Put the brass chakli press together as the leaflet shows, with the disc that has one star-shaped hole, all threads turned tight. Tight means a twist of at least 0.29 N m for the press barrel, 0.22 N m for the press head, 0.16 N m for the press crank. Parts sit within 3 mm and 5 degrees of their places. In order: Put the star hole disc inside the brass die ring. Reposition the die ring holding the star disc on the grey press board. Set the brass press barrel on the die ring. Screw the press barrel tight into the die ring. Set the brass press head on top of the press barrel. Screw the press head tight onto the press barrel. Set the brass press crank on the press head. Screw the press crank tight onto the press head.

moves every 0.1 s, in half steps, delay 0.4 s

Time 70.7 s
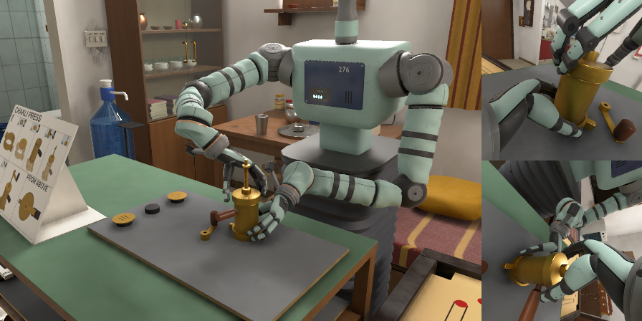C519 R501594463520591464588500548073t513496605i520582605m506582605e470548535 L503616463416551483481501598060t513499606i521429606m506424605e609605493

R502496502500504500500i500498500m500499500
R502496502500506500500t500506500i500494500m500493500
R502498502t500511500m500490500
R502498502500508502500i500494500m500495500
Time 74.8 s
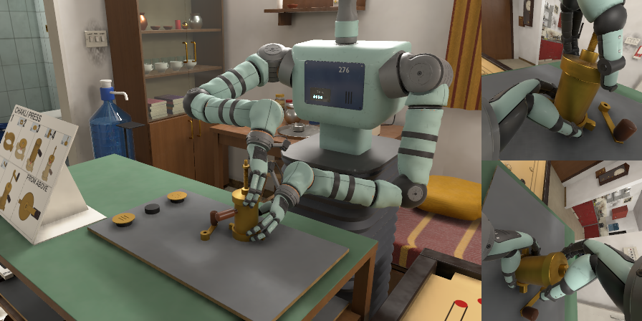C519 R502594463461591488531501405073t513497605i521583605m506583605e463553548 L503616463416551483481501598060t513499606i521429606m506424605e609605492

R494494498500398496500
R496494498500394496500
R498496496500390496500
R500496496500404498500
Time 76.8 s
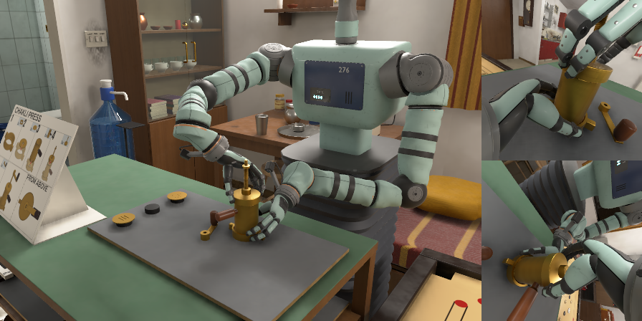C519 R501594463519592464589499545059t513505605i520576606m506577605e469549537 L503616463416551484481501598060t514499606i521429606m506424605e609606492

R508498500498606500500e477478535
R510498500498598498500e496504510
R510498498498598498500e512528490
R506498496498604500500e529538467
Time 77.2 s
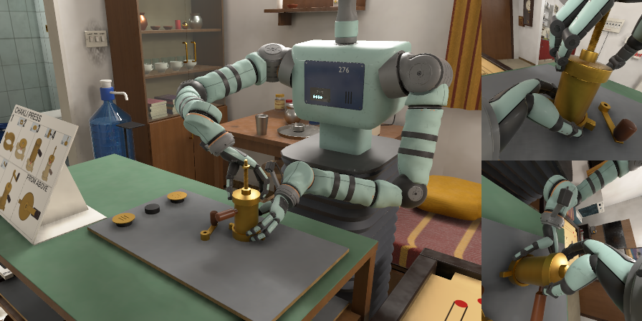C519 R501594463491592461598502482059t513505605i520577606m505577605e459548551 L503616463416551483481501598060t514499606i521429606m506424605e609605492

R504496494498610502500
R504496492498614502500
R502496492498614504500
R500496492498612504500
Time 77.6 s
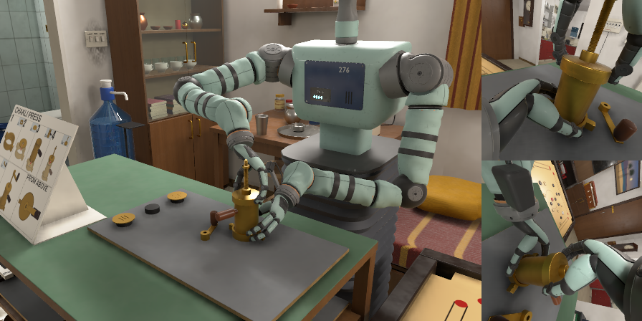C519 R502594463466592481549500413059t513505605i520577606m505577605e461552550 L503616463416551483481501598060t513499606i520429606m506424606e609606493

R500496494500602504500
R500496496500580504500e565504445
R500496498500552506500e537482461
R500494500500524504500
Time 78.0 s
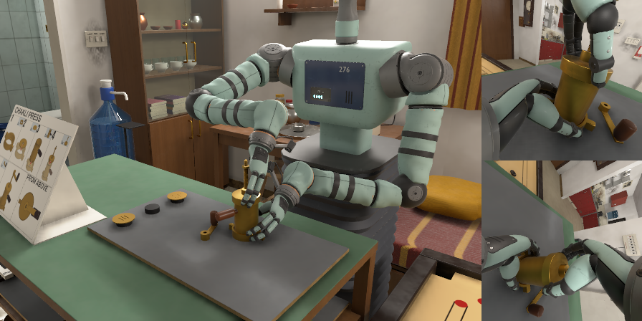C519 R502594463462592510476500403059t514505605i520576606m505577605e476558534 L503616463416551483481501598060t513499606i520429606m506424606e609605493

hold
hold
hold
hold
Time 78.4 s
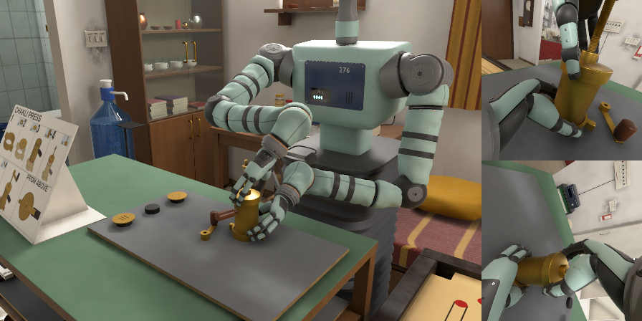C519 R502595462470591528431500428059t513505605i520576606m505577605e485557525 L503616463416551483481501598060t513499606i520429606m506424606e609606493

hold
R500494502
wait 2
Rt500522498i499488500m500489499
R500494502498494502500t500504500i500498500m500498500
R502494504498476502500t500499500i500501500m500501500
R502494506500454500500t500499500i500502500m500501500
R502496508500426500500t499499500i500502500m500502500
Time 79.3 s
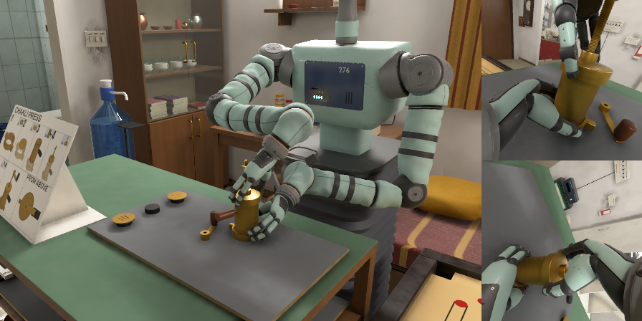C519 R502594462471591528431500428059t514505605i520576606m505577605e485557525 L503616463416551483481501598060t513499606i520429606m506424606e609606493

R502498508500402500500t499498500i500502500m500502500
R500498510500390498500t499495500i500505500m500504500
R500498510500388498500i500504500
R498498508500388498500i500501500m500502500
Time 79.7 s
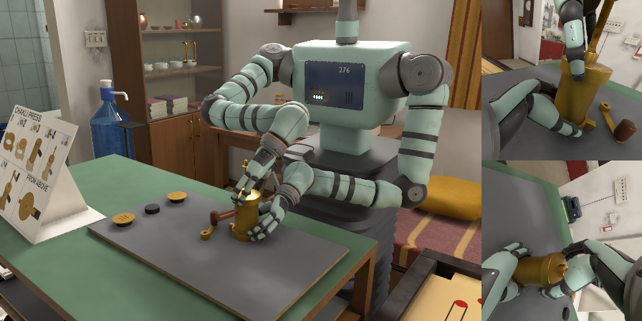C519 R502594462462591516459499409064t514502605i520579606m505579605e478558532 L503616462416551483481501598060t514499606i520429606m506424606e609606493

R496500508502390498500
R496500506502396498500
R494496502500402496500
R492496500500402496500
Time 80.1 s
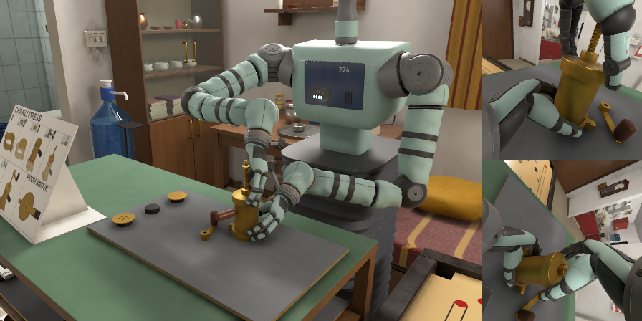C519 R502594463462591483542500409073t513497605i520583606m505583605e462553548 L503616463416551483481501598060t514499606i520429606m506424606e609606492

R494496498500398496500
R496496498502394496500
R498496498502390496500
R500496498502404496500
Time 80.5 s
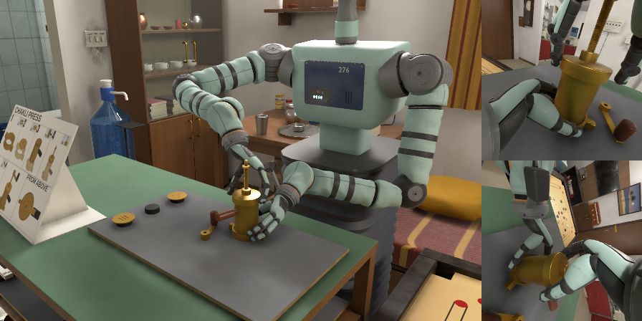C519 R501594463484591462593502464073t513497605i520582606m505583605e458547552 L503616463416551483481501598060t514499606i520429606m506424606e609606492

R502496498502426498500
R502496500500454500500
hold
hold
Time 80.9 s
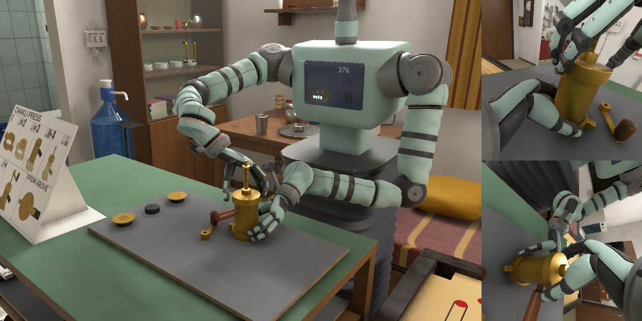C519 R501594463520591464589499546073t513497605i520582606m505583605e467549539 L503616462416551483481501598060t514499606i520429606m506424606e609606493

R502496502
hold
hold
R502498500
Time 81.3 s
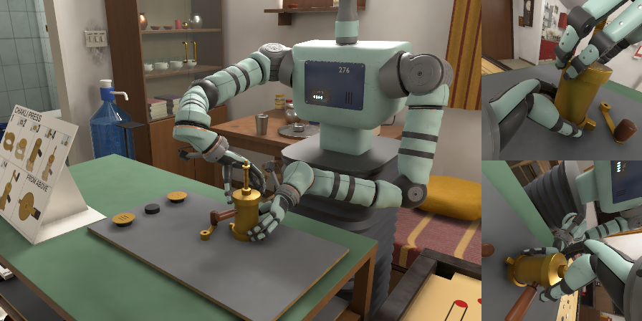C519 R501594463524591467581499558073t513497605i520582606m505583605e472548533 L503616463416551483481501598060t514499606i520429606m506424606e609606493

R502500500
hold
hold
Rt500499500
Rt500505500i500495500m500494500
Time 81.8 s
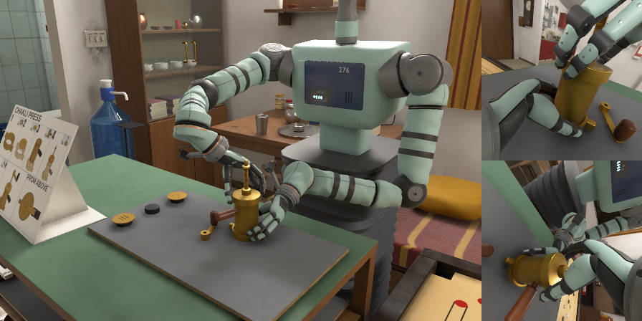C519 R501594462524591467582499558073t513497605i520582606m505583605e472548533 L503616463416551483481501598060t514499606i520429606m506424606e609606493

R502498502500504500500t500510500i500490500m500489500
R504498502500506500500t500508501i499497501m500496500
R502498502500508500500t500497500i500501500
R502496502500522500500t500512500i499494500m500494499
R504498502500542500500t501527498i499486500m500486498
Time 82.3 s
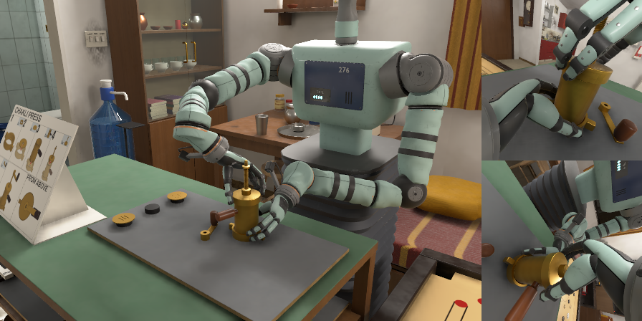C519 R501594463524591467583499556062t513501605i520577606m505577605e472548533 L503616463416551483481501598060t514499606i520429606m506424606e609606493

R504498504500570502500t502538494i499481499m500481497
R506498504500596502500
R506498504500608500500i498481499m499480497
R506498502498610500500e469480549
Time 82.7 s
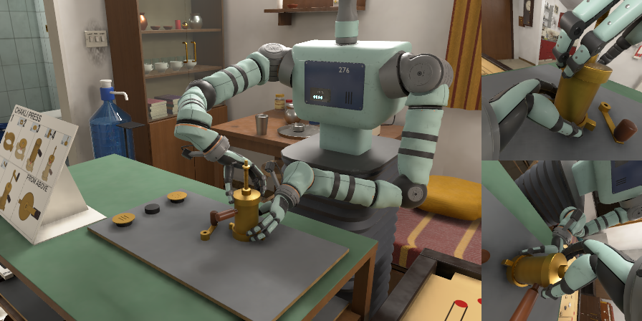C519 R501594462517591463591499541060t513503605i520576606m505576605e468549538 L503616462416551483481501598060t514499606i520429606m506424606e609606492

R508498500498604500500
R510498500498598500500e502510502
R508498498498600500500e520538482
R506496494498606500500
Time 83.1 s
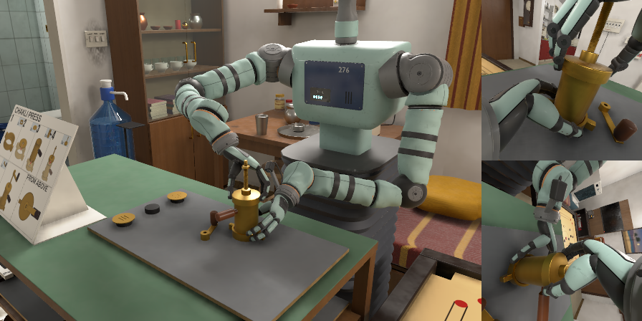C519 R501595463485592463593501464059t513504605i520576606m505576605e459548552 L503616463416551483481501598060t514499606i520429606m506424606e609605492

R504496494498612502500
R504496492498612502500
R502496492498612504500
R502496494500612504500
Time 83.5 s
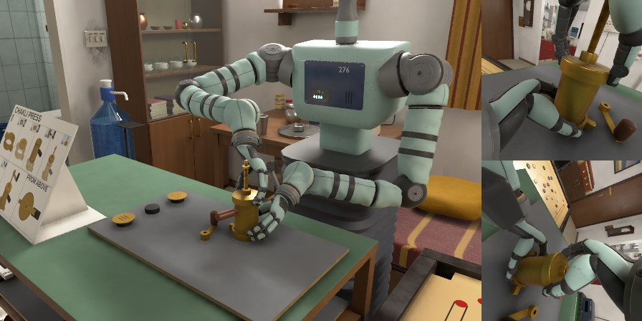C519 R502595463464592484542501409059t512504605i520576606m505576605e462552548 L503616463416551483481501598060t513499606i520429606m506424606e609606493

R502496494500594504500
R500496496500570506500e557496453
R500496500500542504500
hold
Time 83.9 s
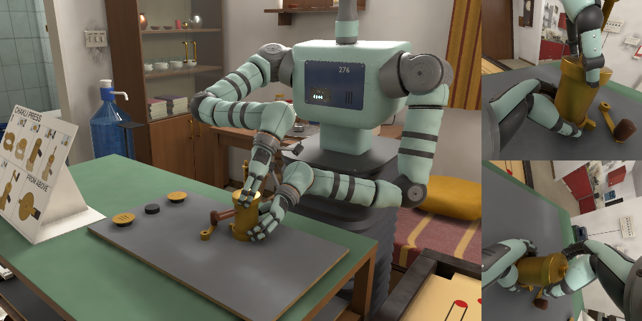C519 R502595462464592517459500409059t513504605i520576606m505576605e478558532 L503616463416551483481501598060t513499606i520429606m506424606e609605493

R502494502
hold
Rt503532495i499482499m500482497
Rt501515499i499492500m500492499
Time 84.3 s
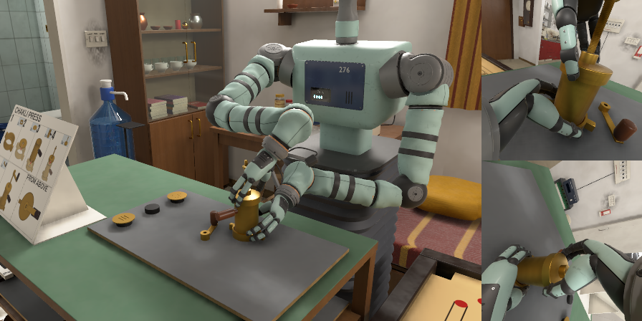C519 R502595462471591528430500428059t512504605i520576606m505576605e486558526 L503616463416551483481501598060t513499606i520429606m506424606e609605493

R502496502500496502500t500499500i500501500m499500500
R502496502500480502500m500501500
R504496504500462500500t500499500i500502500m500502500
R502496508500436498500t500499500i500502500m500502500
R500498508500408498500t499498500i500502500m500502500e425486560
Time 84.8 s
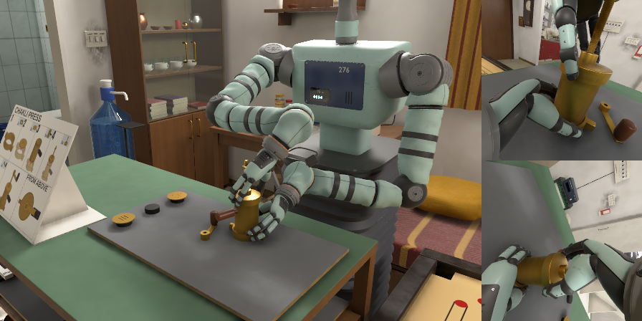C519 R502595462470591528431499427061t513503605i520577606m505577605e486558526 L503616463416551483481501598060t513499606i520429606m506424606e609605493

R500498508500394500500e418476574
R500498510500390498500t500499500i500501500m500503500e424474580
R498498508500388498500t500498500i500501500m501502500 Lt505467497i496514499m500519497
R496500508500388498500i500502500
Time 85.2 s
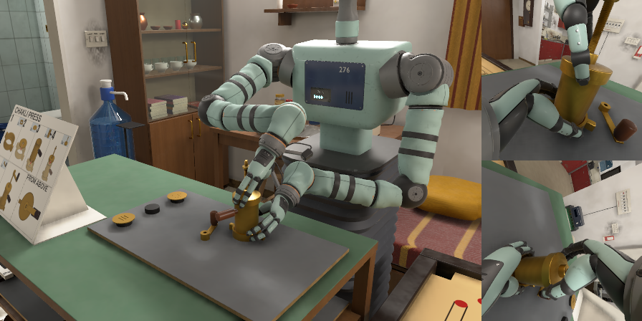C519 R502595462461591511473500404066t513501605i520579606m504579605e475557534 L503616463416551483481501598060t513499606i520429606m506424606e609606493

R494498506500392498500t500498500
R492496504500400496500t500498500e478464522
R492496500502404496500e496490502
R492496498502400498500
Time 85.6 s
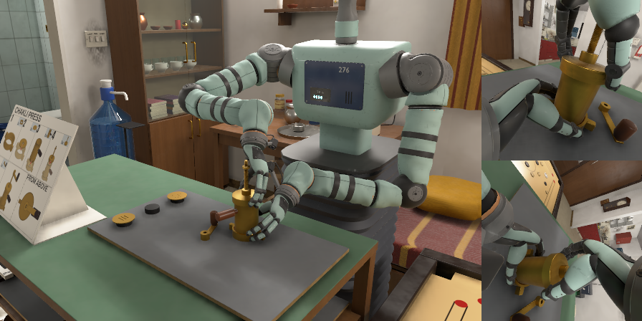C519 R502595463465591478554501416070t512498605i520581606m505582605e461551550 L503616463416551483481501598060t513499606i520429606m506424606e609606492

R496496498500396496500
R498496498500390494500
R498496498502398496500
R500494496502420498500
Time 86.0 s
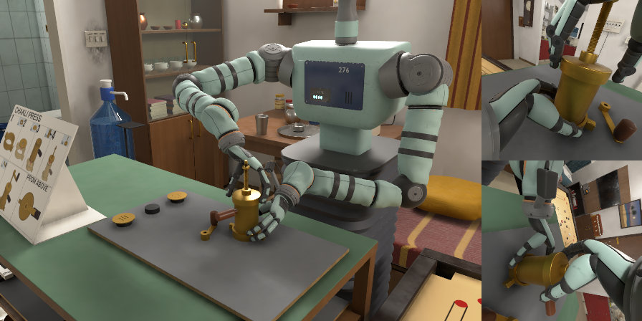C519 R501595463489592461597502477073t512496605i520582606m505582605e459548551 L503616463416551483481501598060t513499606i520429606m506424606e609606493

R502496498500446500500
R502496500500474502500
hold
hold
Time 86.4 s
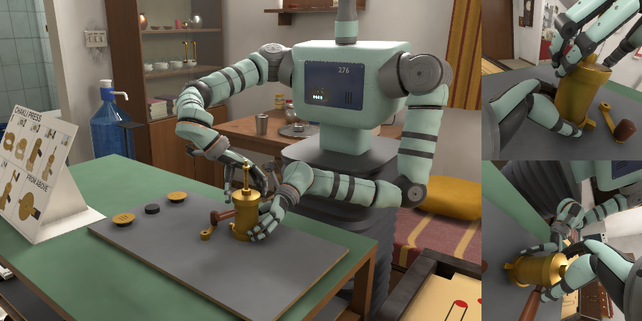C519 R501595463521591465587499549073t512496605i520582606m505582605e470549536 L503616463416551483481501598060t513499606i520429606m506424606e609606493

R500498502502500500500
hold
hold
R504498502500502500500t501502500i500497500m500496500
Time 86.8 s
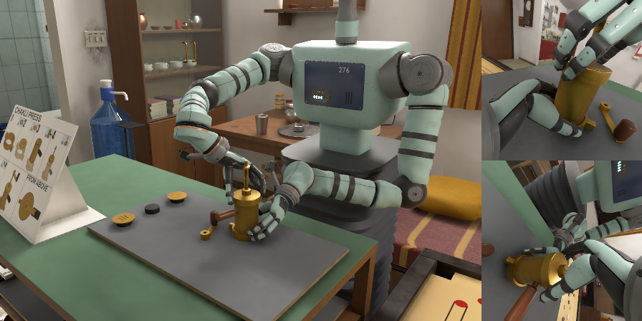C519 R501594463524591467581500558073t512496605i520582606m505582605e472548533 L503616463416551483481501598060t514499606i520429606m506424606e609606493

R502498502500504500500t501508500i500491500m500490500
R502496500500506500500t500510500i500490500m500495500
R502496500500508500500i500497500m500495500
R502498502500522500500t500504500
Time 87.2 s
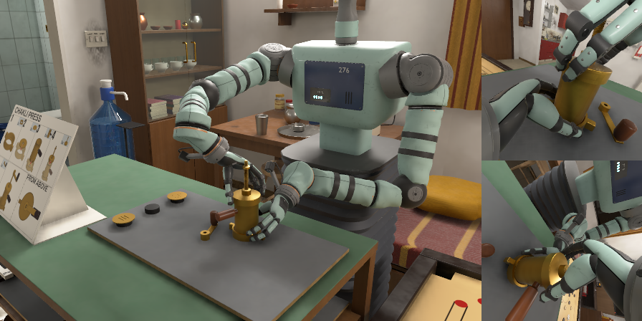C519 R501595463524592468581499558072t512497605i520581606m505581605e472548532 L503616463416551483481501598060t514499606i520429606m506424606e609606493

R502498504500542500500t501518500i499492500m500489498
R504498506500572502500t502532497i498484500m499483497
R506498504500598502500t503536495i498482499m499481496
R506498502498608502500t503537493i499480498m500479496
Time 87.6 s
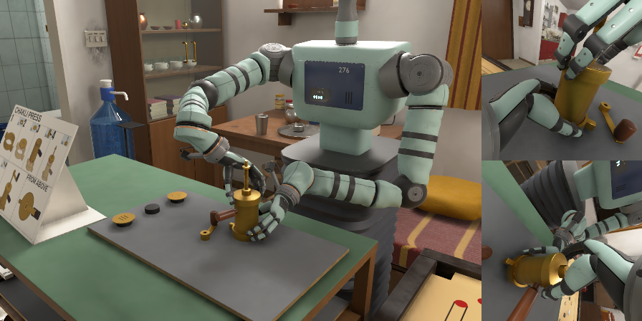C519 R501595462519592465589499546062t512501605i520577606m506576605e470549535 L503616463416551483481501598060t514499606i520429606m506424606e609606493

R506498502498610500500
R508498502498604498500t503536494m500479496e483484526
R510498500498596500500e504526506 Lt504467498
R508496498498600500500e522546484
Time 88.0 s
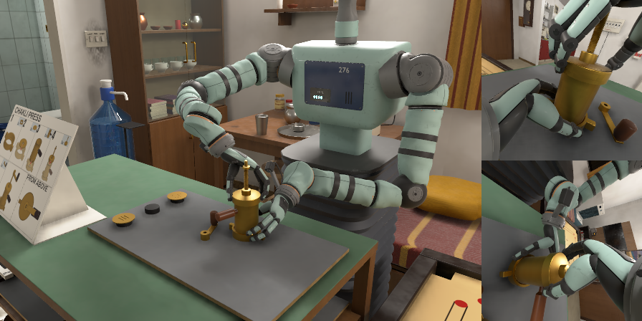C519 R501595463493592461599501485059t513504605i520576605m505575605e460549550 L503616463416551483481501598060t514499606i521429606m506424606e609606492

R506496496498608500500e537544461
R506496494498612502500
R506496494498612504500
R504496494498612504500
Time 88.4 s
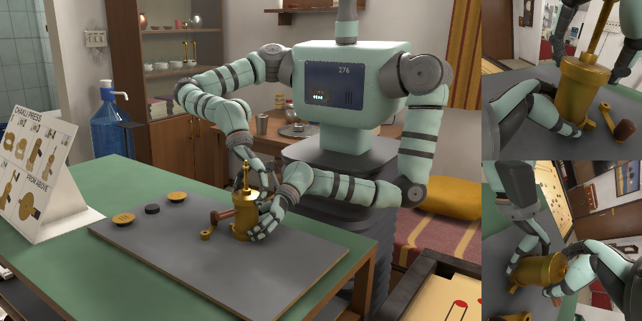C519 R502595463466592480551500414059t512504605i521575605m505575605e460552551 L503616463416551483481501598060t513499606i521429606m506424606e609606493

R504496494500612504500e582512418
R502494494500594504500
R502494496500570504500e555492451
R502494498500542504500
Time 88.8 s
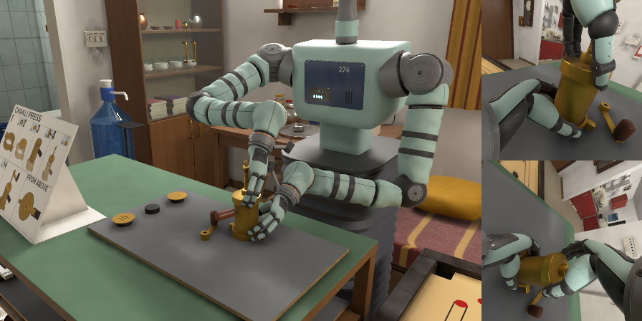C519 R502595463461592508479500402059t513503605i521575605m505575605e474559537 L503616463416551483481501598060t512500606i520429606m506424606e609605493

R504494500
hold
hold
R504494500498498500500t503533495i498482499m500482497
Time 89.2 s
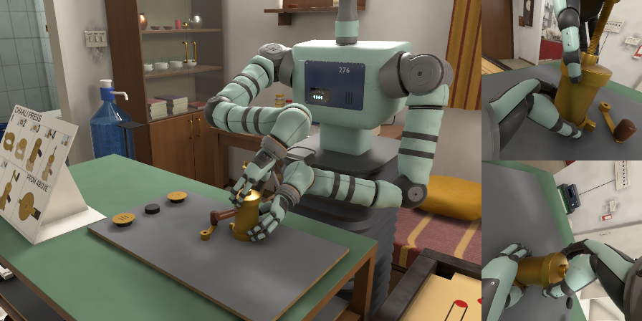C519 R502595462470591528431500428059t512503605i521575605m505575605e485558526 L503616463416551483481501598060t513500606i520429606m506424606e609606493

R504494500498492500500t501515500i499492500m500492499
R504494502500476502500t500499500i500501500m500500501
R504494504500454502500t500499500m500501500
R504496508500426500500t500499500i500502500m500501500e441490545
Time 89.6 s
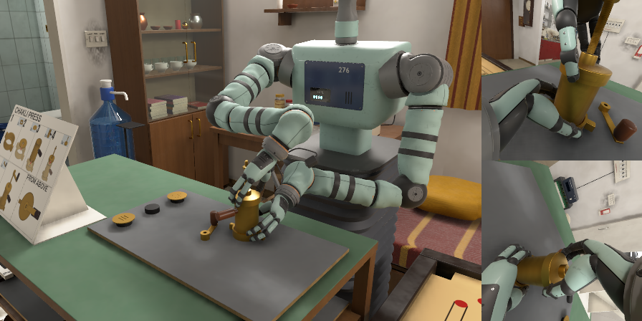C519 R502595462471591528431499428059t512503605i521575605m505575605e486558526 L504616463416551483481501598060t513500606i520429606m506424606e609606493

R502496510500402500500t500499500i500502500m500501499
R500498510500390500500t500497500i500503500m500503499 Lt506467498
R498498508502390498500i500503500m500503500
R496498508502388498500m500503500
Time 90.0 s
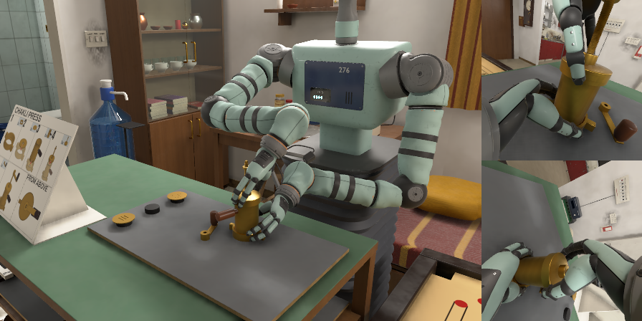C519 R502595462462591516459499409064t512501605i521577605m505578606e478558532 L504616463416551483481501598060t513500606i520429606m506424606e609606493

R496500508500388498500i500502500m500503500
R494500506500396498500m500501500
R492496502500402498500t500499500
R490496500502402498500e502496494
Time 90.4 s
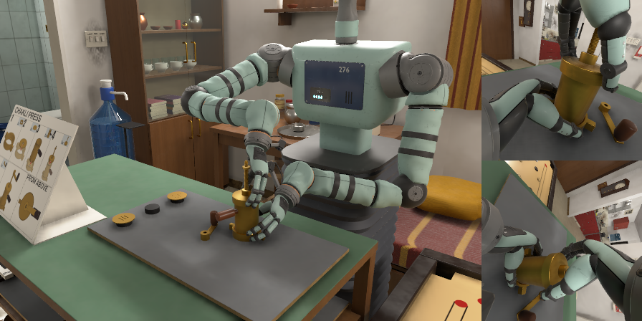C519 R502595463462591484542501409070t512498605i521581605m505581605e462552548 L504616463416551483481501598060t513499606i520429606m506424606e609605493

R492496498502398496500
R496496498502394494500t500499500i499500500
R498496498502390496500
R500496498500404498500
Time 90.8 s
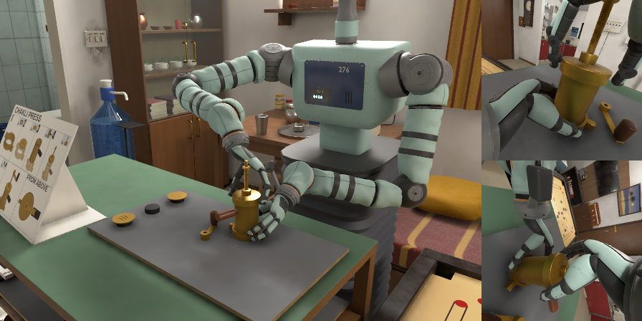C519 R501595463484591462593502464072t512497605i521582605m505582605e458546552 L504616463416551483481501598060t513499606i520429606m506424606e609605493

R500496498500426498500
R500496500502454500500
R502496500
R502498502502496502500
